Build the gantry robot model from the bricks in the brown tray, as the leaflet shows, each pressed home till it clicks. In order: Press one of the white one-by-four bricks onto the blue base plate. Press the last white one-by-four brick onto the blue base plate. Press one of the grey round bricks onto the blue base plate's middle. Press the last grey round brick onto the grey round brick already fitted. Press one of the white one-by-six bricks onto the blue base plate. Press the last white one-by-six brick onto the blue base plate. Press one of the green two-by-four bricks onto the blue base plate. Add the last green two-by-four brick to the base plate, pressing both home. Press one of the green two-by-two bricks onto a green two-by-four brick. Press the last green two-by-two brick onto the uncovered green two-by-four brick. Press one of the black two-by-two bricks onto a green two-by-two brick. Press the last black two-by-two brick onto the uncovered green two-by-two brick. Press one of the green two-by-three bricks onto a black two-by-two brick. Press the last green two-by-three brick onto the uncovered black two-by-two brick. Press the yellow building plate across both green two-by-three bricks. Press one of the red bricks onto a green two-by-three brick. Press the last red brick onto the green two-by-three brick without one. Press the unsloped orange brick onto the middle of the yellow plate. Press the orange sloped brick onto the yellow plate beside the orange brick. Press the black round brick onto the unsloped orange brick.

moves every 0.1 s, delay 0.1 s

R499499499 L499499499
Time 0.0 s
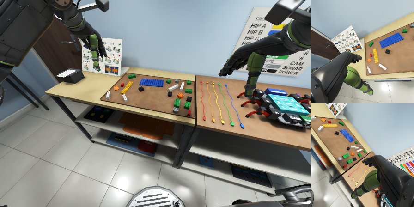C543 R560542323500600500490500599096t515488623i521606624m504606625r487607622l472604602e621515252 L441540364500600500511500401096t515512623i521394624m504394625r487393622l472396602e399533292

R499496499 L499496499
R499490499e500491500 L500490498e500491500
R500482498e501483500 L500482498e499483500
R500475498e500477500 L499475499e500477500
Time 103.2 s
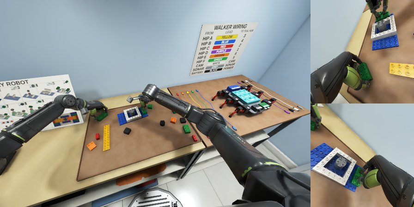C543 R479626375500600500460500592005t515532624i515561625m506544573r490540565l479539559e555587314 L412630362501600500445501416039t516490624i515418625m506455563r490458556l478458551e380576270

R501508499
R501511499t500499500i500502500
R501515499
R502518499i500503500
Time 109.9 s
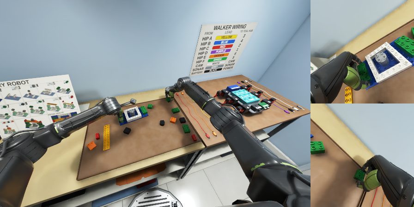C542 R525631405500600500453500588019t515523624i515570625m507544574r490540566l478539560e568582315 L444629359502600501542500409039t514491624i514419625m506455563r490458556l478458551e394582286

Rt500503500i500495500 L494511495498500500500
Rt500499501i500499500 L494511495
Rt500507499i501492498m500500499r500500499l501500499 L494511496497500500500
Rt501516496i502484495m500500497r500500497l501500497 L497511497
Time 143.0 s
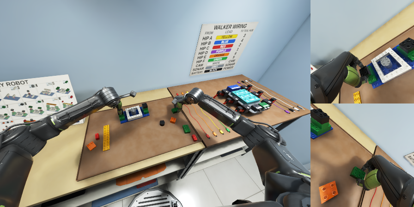C543 R536631377500600500468500595014t515527624i515567625m507545563r490543556l478542551e596589297 L444617362499600500536501407015t515475624i515434625m507455562r490458556l478458551e395576288

L501500500
hold
hold
L499500499
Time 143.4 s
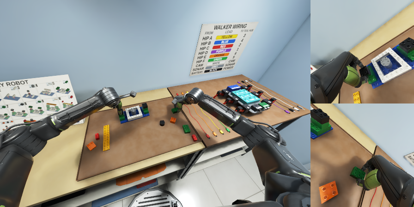C543 R536631377500600500468500595014t515527624i515567625m507545563r490543556l478542551e596589297 L444618362499600500536501407015t515475624i515434625m507455562r490458556l478458551e395576288

hold
L499501499
L500502499
L499504498
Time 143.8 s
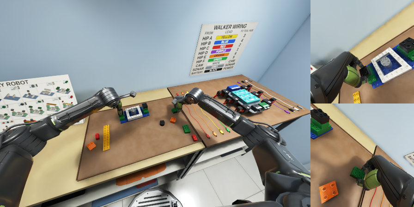C543 R536631377500600500468500595014t515527624i515567625m507545563r490543556l478542551e596589298 L444618362499600500536501407015t515475624i515435625m507455562r490458556l478458551e395577288

L499506498
L499508498
L499509498
L499508498
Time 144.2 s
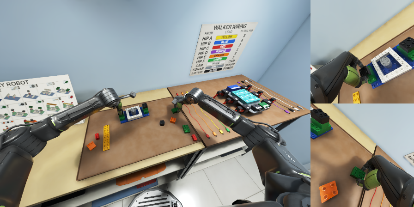C543 R536631377500600500468500595014t515527624i515567625m507545563r490543556l478542551e596589298 L444619362499600501536501407015t515475624i515435625m507455562r490458556l478458551e395577288

L498508498
hold
L498505498
L499501498
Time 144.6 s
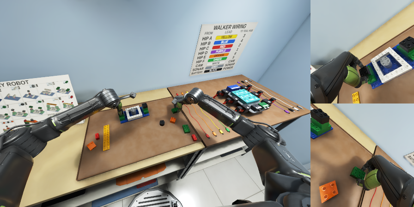C543 R536631377500600500468500595014t515527624i515567625m507545563r490543556l478542551e596589298 L444619363499600501536501407015t515475624i515435625m507455562r490458556l478458551e395577288

L500499498
Le500497501
hold
hold
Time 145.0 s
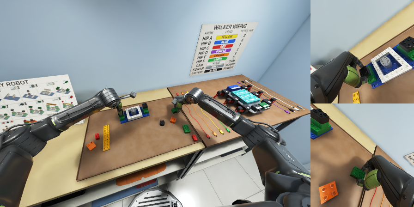C543 R536631377500600500468500595014t515527624i515567625m507545563r490543556l478542551e596589297 L444619362499600500536501407015t515475624i516435625m507455562r490458556l478458551e395577288

hold
R496492499 L500499499t501488497i502511497r500499500
R491483499 Lt499500500i500501500r500500499
R483470499 L499497499t500502500i500498500r500501500
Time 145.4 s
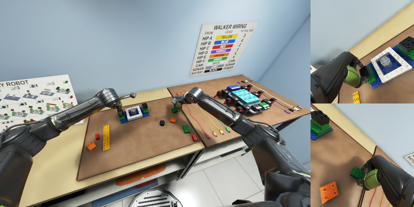C543 R535629377500600500468500595014t515527624i515567625m507545563r490543556l478542551e596589298 L444619362499600500536501407016t515476624i516434625m507455562r490458556l478458551e395576288

R475461498 L499496499t500504500i500496500r500501500
R463459498 L499490500t500505500i500493500m500501503r500501502l500501501
R453464498 L498483499t500505500m500501506r500501504l500500503
R444475498e459490525 L487474493500503499500t500501500r500501507l500501503
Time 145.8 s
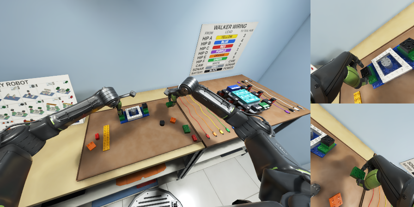C543 R523614377499600500468500595014t515527624i515567625m507545563r490543556l478542551e590585304 L444616362499600500536501407024t515480624i516428625m507456564r490459557l478459552e395576288

R440486498500499500500e455492522 L473468487500507499500m499500506l501503504
R438493498e452495518 L461465482500510499500m499500506l501502505
R441497498 L456466480500512499500r500500502
R449501498 L460472481500511499500r500500502
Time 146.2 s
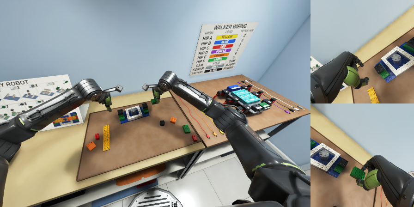C543 R497609376499600500467500594014t515527624i515567625m507545563r490543556l478542551e571581313 L432603356500600500525501403025t515481624i515426625m506456572r490460563l479461557e386570281

R460504498 L468477484500509499500m500500501r500500502l500500502
R475507499 L480484489500506500500
R488508500 L489491494500504500500m500500501
R497506500 L496496497
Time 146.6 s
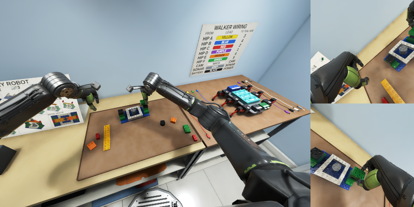C543 R482611376500600500467500594014t515527624i515567625m507545563r490543556l478542551e557581316 L420595351501600501513501401025t515481624i515426625m506456574r490460566l479461560e376565269

R500501499
hold
hold
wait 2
R502499499
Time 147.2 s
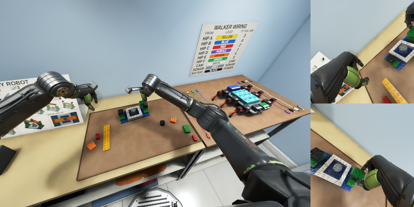C543 R481612376500600500467500594014t515527624i515567625m507545563r490543556l478542551e555582316 L419595351501600501512501401025t515481624i515426625m506456574r490460566l479461560e375565267

L502499499
hold
R502499499
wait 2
R501501500500499500500
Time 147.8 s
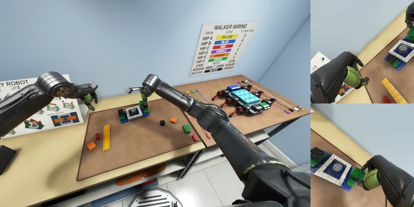C543 R482613376500600500467500594014t515527624i515567625m507545563r490543556l478542551e556582316 L419595351501600501512500401025t515481624i515426625m506456574r490460566l479461560e375565267

R502503500501498501500
R502503500
R502502500
R500501499
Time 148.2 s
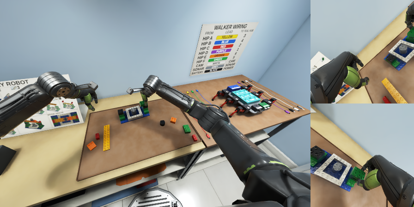C543 R482614376499600501465499594014t515527624i515567625m507545563r490543556l478542551e557583316 L419595351501600501512500401025t515481624i515426625m506456574r490460566l479461560e375565267

hold
hold
hold
R502500499
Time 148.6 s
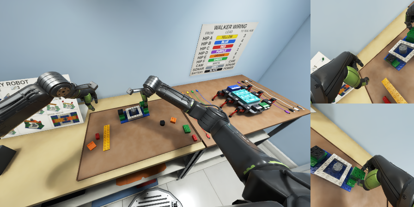C543 R481614376499600501465499594014t515527624i515567625m507545563r490543556l478542551e556583316 L419595351501600501512501401025t515481624i515426625m506456574r490460566l479461560e375565267

hold
R502500500
hold
R501501500
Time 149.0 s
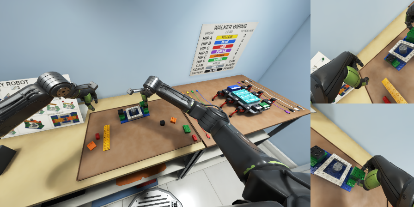C543 R482614376499600501465499594014t515527624i515567625m507545563r490543556l478542551e556583316 L419595351501600501512501401025t515481624i515426625m506456574r490460566l479461560e375565267

R501502499
R501504499
R502506499
R502508499
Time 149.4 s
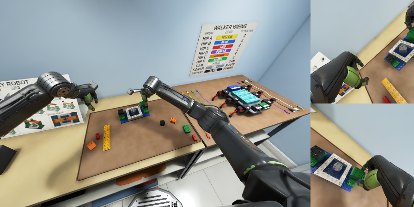C543 R481615377498600501465498594014t515527624i515567625m507545563r490543556l478542551e556583316 L419595351501600501512501401025t515481624i515426625m506456574r490460566l479461560e375565267

R502509499
R502508499t501522493
R502509500
R503509500
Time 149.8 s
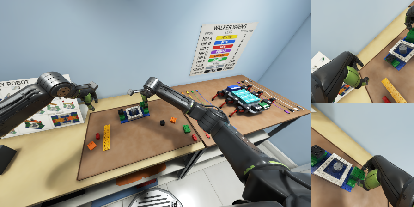C543 R482616377498600502465498594014t515527624i515567625m507545563r490543556l478542551e556584316 L419595351501600501512501401025t515481624i515426625m506456574r490460566l479461560e375565268

R503508500
R503504499
R501500498
hold
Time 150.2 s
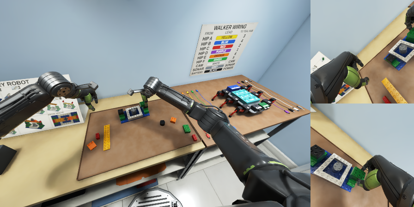C543 R482616377498600501465498594014t515526624i515567625m507545563r490543556l478542551e556584316 L419595351501600501512500401025t515481624i515426625m506456574r490460566l479461560e375565268

hold
hold
hold
R501499499t501517495i503483495
Rt500506499i501494499
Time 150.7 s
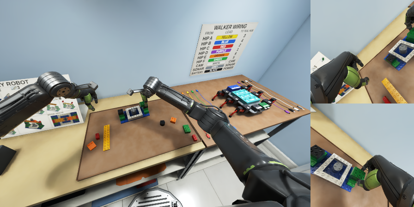C543 R482615377499600501466498594015t515526624i515567625m507545563r490543556l478542551e556584315 L419595351501600501512501401025t515481624i515426625m506456574r490460566l479461560e375565267

R501498499t500499500i500501500
R501496499t500497500i500503500
R501490499t500495500i500505500
R501482499t500494500i500506500m500499505r500500503l501498503
R500471498t500496500i500504500m500498507r500499504l500499503e498483506
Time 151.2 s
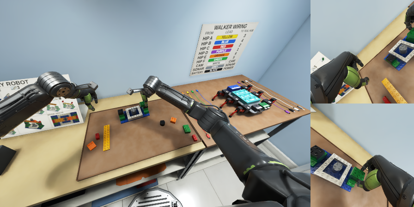C543 R482614376499600501466499594020t515523624i515570625m507545563r490543556l478542551e556583315 L419595351501600501512500401025t515481624i515426625m506456574r490460566l479461560e375565267

R500465497m499499509r500498507l500499504
R500471498m499500506r500499504
R500484498m500501504r500500504l501498504
R501493499r500500502
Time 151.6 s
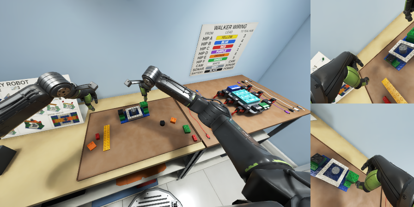C543 R481602376499600501466498594025t515519624i515574625m506543572r490541562l478541555e556577318 L419595351501600501512501401025t515481624i515426625m506456574r490460566l479461560e375565267

Rr500500502l501499503
R501498499m500500501r500500502
Rr500500502
Rr500499501l500500501 B500501500
B498508499
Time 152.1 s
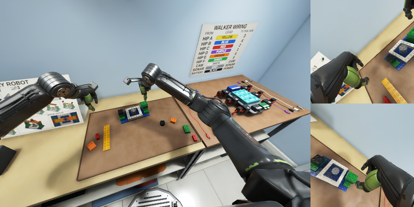C543 R481600376499600501466499594025t515519624i515574625m507543574r490541565l479539559e555576318 L419595351501600501512500401025t515481624i515426625m506456574r490460566l479461560e375565267

B496520499
B494529498
B494528499
B496517499
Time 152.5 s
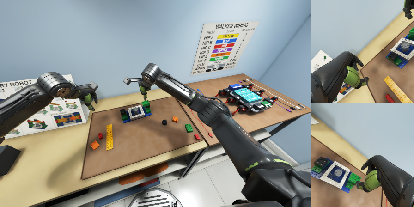C543 R480600376498600501466499594025t515519624i515574625m507543574r490540566l479539560e553576318 L418595350500600501512500401025t515481624i515426625m506456574r490460566l479461560e373565266

hold
hold
hold
hold
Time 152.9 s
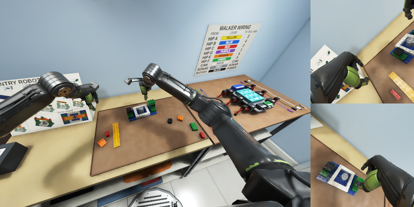C543 R482600376499600501466499594025t515519624i515574625m507543574r490540566l479539560e557576318 L420595351501600501512501401025t515481624i515426625m506456574r490460566l479461560e376565268

hold
hold
hold
hold
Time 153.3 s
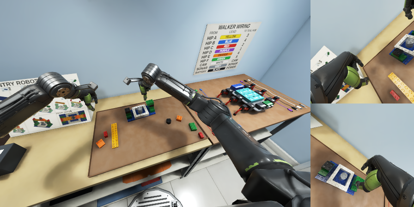C543 R481600376499600501466499594025t515519624i515574625m507543574r490540566l479539560e555576318 L419595351501600501512501401025t515481624i515426625m506456574r490460566l479461560e375565267

hold
hold
Lt500501501i500498501
Lt500508502i499490502
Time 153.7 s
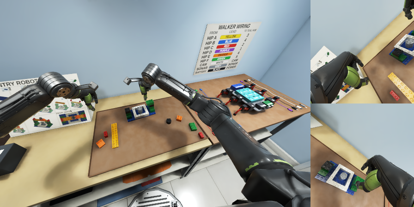C543 R481600376499600501466499594025t515519624i515574625m507543574r490540566l479539560e555576318 L419595351501600501512500401025t515481624i515426625m506456574r490460566l479461560e375565267

Lt500519502i499479501
Lt500526499i500474498
Lt500523497i501480496
hold
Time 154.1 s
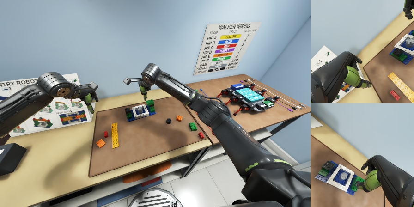C543 R481600376499600501466499594025t515519624i515574625m507543574r490540566l479539560e555576318 L419595351501600501512501401053t515498626i515405627m506456574r490460566l479461560e375565267

hold
Li500497499
Rt500499500i500501500 Lt500499500i499501500
R503499498500499500500 L501498499t500489501i499512501
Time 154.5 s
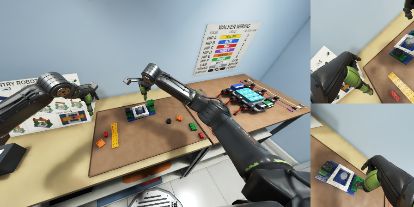C543 R481600376499600501466499594025t515519624i515574625m507543574r490540566l479539560e555576318 L419595351501600501512500401071t515512623i515396624m506456574r490460566l479461560e375565267

R508500496500497500500 L501497499t500485501
R512501494500494500500 L500497497500501500500t500486498i500510499
R515502492500493500500 L500498495500502500500t500489492i500509490
R519503490500491500500 L499498492500504500500t501488484i501511484
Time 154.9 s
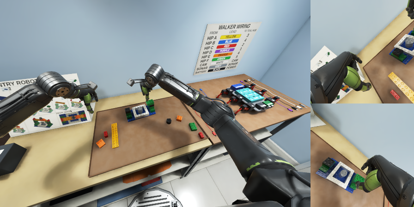C543 R484601374499600501460499592026t515518624i515575625m507543574r490540566l479539560e559577317 L419595350501600500511500401047t515496623i515411625m506456574r490460566l479461560e375564267

R524506487500488500500 L499498491500505500500t500490485i501510484
R529508486500486500500 L498498489500505500500t500491491i501507492
R532509485500485500500 L498499488500506500500t499496498i500502499m500500499l500500499
R533509485500484500500 L497499486500507500500t500498499i500503499m500501500l501500500
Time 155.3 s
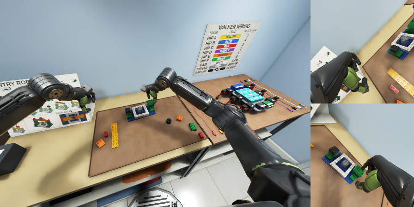C543 R495604369499600501444499583026t515518624i515575625m507543574r490540566l479539560e570580314 L417594346501600501504500400028t516483608i516424609m506456574r490460566l479461560e373564263

R533509484499483500500 L496499485500508500500t501498498i501504498
R534509484499483500500 L495498483500509500500t501493497i501508496m500500498r500499498l500500498
R534510483500483500500 L494499481500510500500t500499499i500502499m500499500r500499500l499500500
R534510483500483500500 L494499481500510500500i500498501m500500501r500500501l500500501
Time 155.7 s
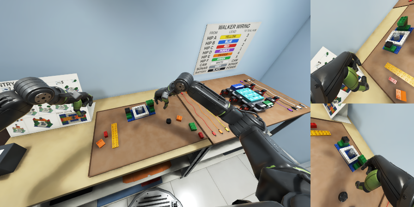C543 R509608363499600501425499567026t515518624i515575625m507543574r490540566l479539560e586583308 L415594340501600501492501400020t516478606i517430606m506457573r490460565l479461559e369563255

R534510484499483499500 L495499481500510500500t500502501
R533509485499483500500 L495498481500510500500l501500500
R533510484500483500500 L495499482500510500500
R534510484500484500500 L495499483500509500500
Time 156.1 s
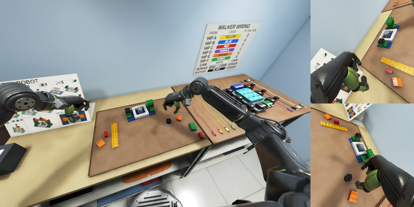C543 R523613356499600500411499546026t515518624i515575625m507543574r490540566l479539560e598584299 L412594332501600501477501403023t516480606i517426608m506457575r490460566l479461560e366561246

R534510484499484500500e521494483 L495499484500508500500
R534509484499483500500 L495499485499508500500
R533509484500483500500 L496499486499507500500
R531509485500484499500 L497499488500506500500
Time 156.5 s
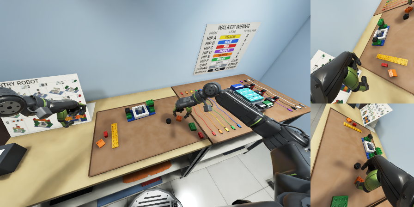C543 R537618350500600500403500523026t515518624i515575625m507543574r490540566l479539560e608582291 L410594326501600500465500406023t516480607i517426608m506457575r490460566l479461559e365558238

R529509486500485499500 L497499489500505500500
R527508488499486500500 L497499490500505500500
R525507489499488500500 L498499491500505500500
R520505490500490500500 L499500493500504500500
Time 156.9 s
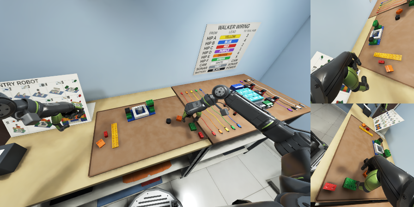C543 R549622344500600500400500501026t515518624i515575625m507543574r490540566l479539560e613581286 L409594322501600500457501410023t516480607i517426608m506457575r490460566l479461559e364557233

R515505492500493500500 L499500494500503500500
R511504494500494500500 L499500495
R509503496500495499500 L499500497
R506502497 L500501499
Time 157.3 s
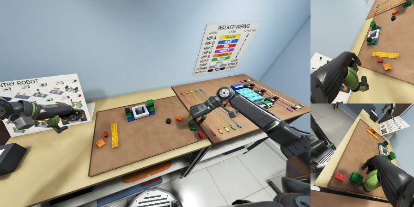C543 R555624341500600500400500490026t515518624i515575625m507543574r490540566l479539560e615581283 L408595320500600500454501411023t516480607i517426608m506457575r490460566l479461559e364556231

hold
hold
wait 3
R499499499 L499498498
hold
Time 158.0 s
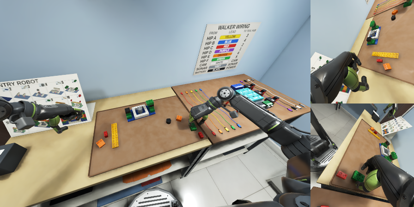C543 R556625341501600499401501489026t515518624i515575625m507543574r490540566l479539560e615581282 L408595320501600500454500411023t516480607i517426608m506457575r490460566l479461559e364556231

hold
R500500499
R499504499
R498509499500500501500
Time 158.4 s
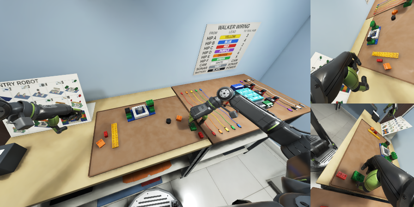C543 R556625341501600500401501489026t515518624i515575625m507543574r490540566l479539560e615581282 L408595320501600500454501411023t516480607i517426608m506457575r490460566l479461559e364555230

R499512500
R500513500t501505500i500495500
R500510499
R500506499t500505500i500495500
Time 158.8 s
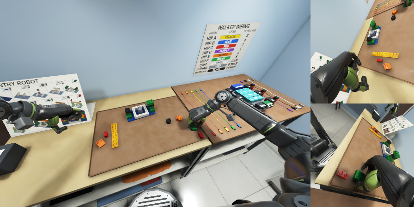C543 R556630341500600499401500489023t515520624i515573625m507543574r490540566l479539560e614583282 L408595320501600500454500411023t516480607i517426608m506457575r490460566l479461559e364555230

R500502499t500504500i500495500
Rt500504500i500495500
Rt500504500i500495500
Rt500503499i500496499
Rt501512497i502488496m500500498r500500498l500501498
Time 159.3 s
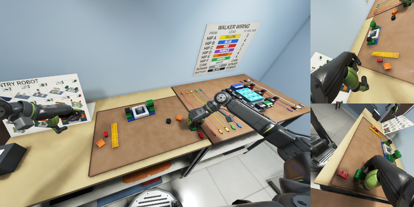C543 R555632341500600499401500489017t515524625i515568626m507543574r490540566l479539560e614583282 L408595320501600500454500411023t516480607i517426608m506457575r490460566l479461559e364555230

Rt502520494i503480493m500500497r500500497l501500497
R500498499t502523493i503479493m500500497l501500497
R497491500500501500500i503479493m500500497r500500497l501500497
R491481501500503500500m500500497r500500497
